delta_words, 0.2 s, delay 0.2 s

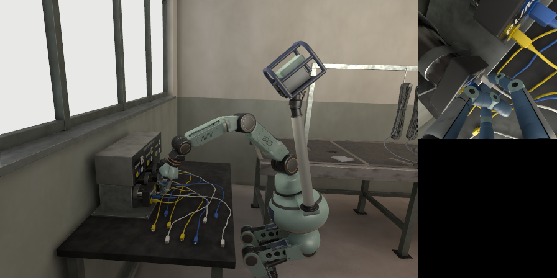R -216 543 1133, -39 92 -2, 92 40 5, 20, tips 0 29 102, 11 5 148, -13 4 149. Base. Camera 599, 1 24 97, 100 -3 0

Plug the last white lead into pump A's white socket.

R left 1 down 1 tipaway 0 open 17t500500500i512506499m491506500 B500500500
